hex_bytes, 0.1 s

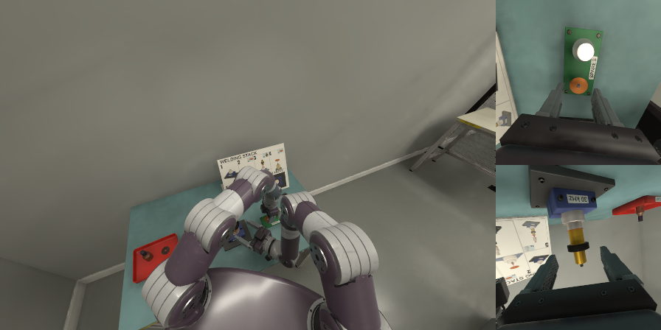R -20 750 330, -79 25 56, -58 0 -82, 80. L 110 822 438, 0 100 0, 30 0 -95, 52. Base. Camera 886, 0 70 71, 100 0 0

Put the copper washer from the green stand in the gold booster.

80080080080080080026C8017F685B80080080072B800800800
